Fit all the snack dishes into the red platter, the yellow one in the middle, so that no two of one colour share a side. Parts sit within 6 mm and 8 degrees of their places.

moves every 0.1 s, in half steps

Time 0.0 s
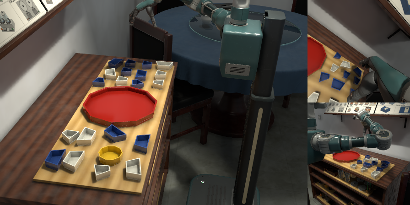C529 R493659725501600500402501521096t515488623i521606624m504606625r487607622l472604602e563643781

R503498496
hold
Ri501500500r500489501l500498501
R500500498i502500500m501500500r500458494l502476507
Rm502500500r502436467l506446496
Rm502500500r503448447l507438468
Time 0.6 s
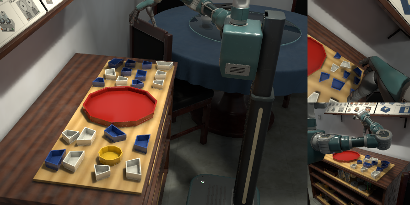C529 R493659725501600499402501521096t515488623i523605624m505606625r488565615l474579609e563643781

Ri501500500r502476454l504461454
Rr501496475l502487462
Rr500500493l500501483
hold
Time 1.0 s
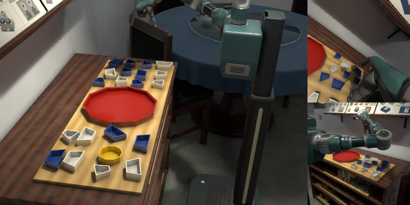C529 R493659725501600499402501521096t515488623i524605624m506606625r490540568l478539562e563643782

Rr500500498l501500498 B500503500
B500509501
B500518501
B500528502
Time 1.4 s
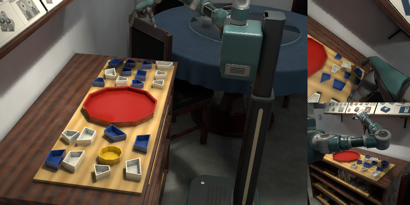C529 R493659722501600499402501521096t515488623i524605624m506606625r490540566l479539560e561643778

B500538503
B500546504
B500552504
B500558504
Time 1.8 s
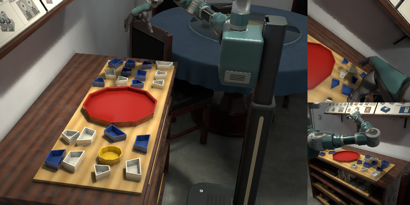C529 R489659705501600500402501520096t515488623i524605624m506606625r490540566l479539560e556643759

B500563504
B500566504
B500569505
B500570505
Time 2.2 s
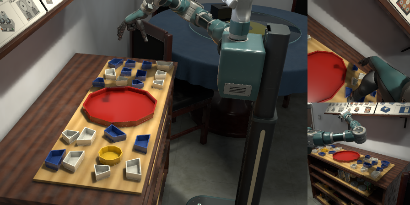C529 R483659676501600500402501519096t515488623i524605624m506606625r490540566l479539560e550643731

B500570505
B500569504
B500566504
B500562504
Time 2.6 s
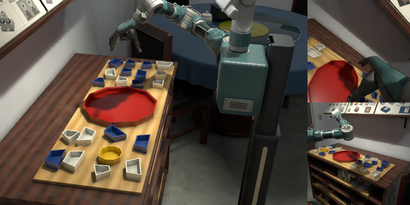C529 R476659642501600500401501517096t515488623i524605624m506606625r490540566l479539560e543643701

B500557505
B501551504
B501543503
B500535502
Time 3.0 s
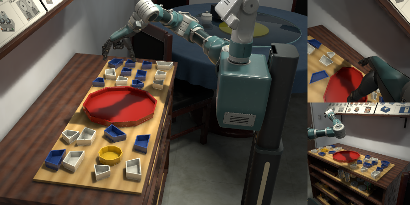C529 R471659618501600500401501516096t515488623i524605624m506606625r490540566l479539560e538643678

B500527502
R504498499 B500518501
B500509501
hold
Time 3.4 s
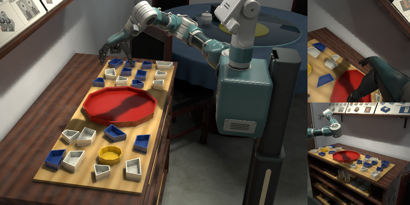C529 R470659609501600500401501516096t515488623i524605624m506606625r490540566l479539560e537643670

hold
hold
hold
hold
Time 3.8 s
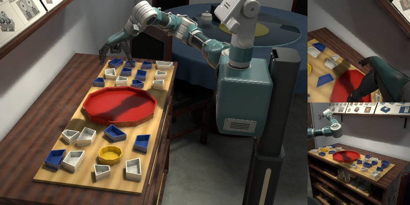C529 R470659610501600499401501515096t515488623i524605624m506606625r490540566l479539560e536643670

hold
hold
R500498488500498500500t500501500i500497501m500499500
R499498475500496500500t500506501i500490501m500493500
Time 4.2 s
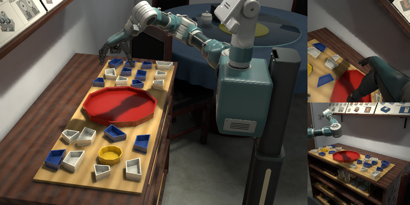C529 R470659609501600499401501515096t515488623i524605624m506606625r490540566l479539560e536643669

R494500458500492500500t500512501i500485501m500488500
R490502443500488500500t500514501i500488500m500488500
R490510435502484500500t500512500i500490500m500488500
R491522431502484502500t500512500i500489500m500488500
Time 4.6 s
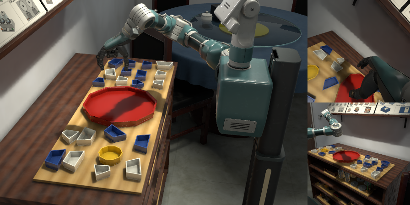C529 R468660598501600500400501507073t515503624i524589626m506593625r490540566l479539560e528642664

R491546431500484502500t500513500i500489500m500488500
R489568431500486500500t500513500i500489500m500488500
R488582433500486500500t500511500i500488500m500488500e470534476
R489586431500484500500t500510500i500488500m500488500e472536476
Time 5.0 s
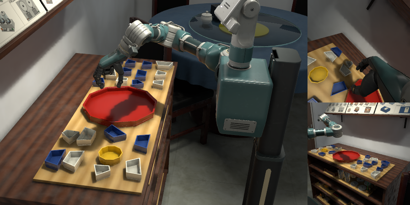C529 R465673584501600500400501495044t515517624i524575626m506577625r490540566l479539560e521648658

R491588431500484502500t500509500i500487500m500488500
R489588431500484502500t500509500i500494500m500488500
R489588431500484502500t500510500i500494500m500495500
R488588433500486500500t500504500m500495500
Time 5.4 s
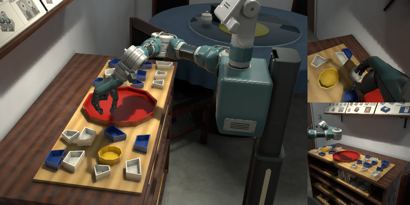C529 R462692569500600501401500483021t515528625i524564626m506564626r490540566l479539560e514657651

R490590433500486500500t500504500
R488588433500486502500t500502499i500497499m500497499l500500499e477544459
R489578437498486502500t500507498i499496498m500495498r500501498l500500498
R491566448498488502500t500501500i500501500m501500500r500501500l500501500
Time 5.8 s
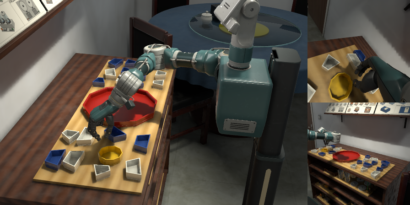C529 R460709557500600501403501474014t515532624i524560625m506561625r490540566l479539559e508667642

R497548463500492502500i500502501m500501501l500500501
R498528477500494502500r500500501l500500501
R498512487m500501500
R501504496500500500500
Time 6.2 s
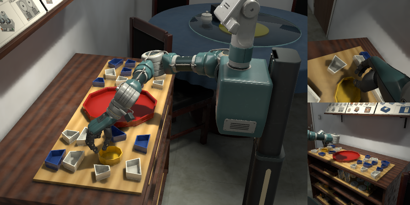C529 R458718550500600500405500468014t515532624i524562626m506561625r490540566l479539560e507671638

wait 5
R503498496
hold
hold
hold
R500500500
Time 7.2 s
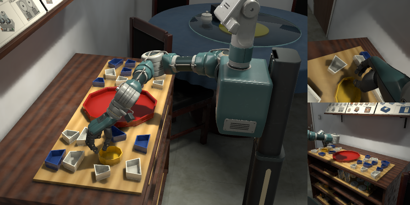C529 R458718550500600500405500469014t515532624i523562626m506561625r490540566l479539560e507671638

R498504502
R497508504
R497510504
R497516504
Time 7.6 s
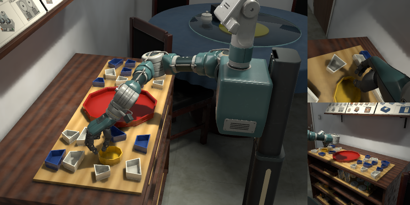C529 R458720551500600500405500469014t515532624i523562626m506561625r490540566l479539560e508672638

R498522502
R500526500
R502526498t500503500i500496499m500498500
R502522498t500505500i500493499m500495500
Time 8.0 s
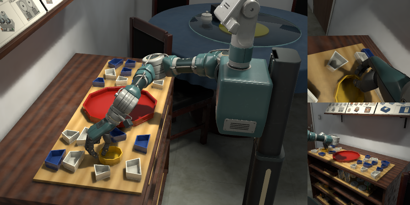C529 R457725552500600500405500469014t515532624i524561626m506561625r490540566l479539560e508675638

R500512498t500505500i500494500
Rt500505500i500496500m500495500
Rt500505500i500495500m500495500
R503500496t500503500i500495500m500495500
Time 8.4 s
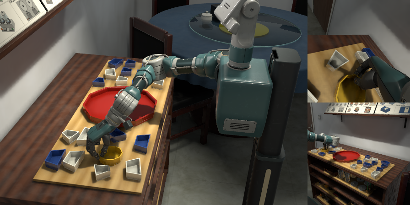C529 R457727552500600500405500469002t515538625i524554626m506555625r490540566l479539560e509676638

Rt500501500i500499500m500499500
Rt501509497i499496498m499497498r500500499l500500499
R502500498t502517493i498493496m499495496r500500497l501500497
R502490498t502521491i497491495m499492495e498490502
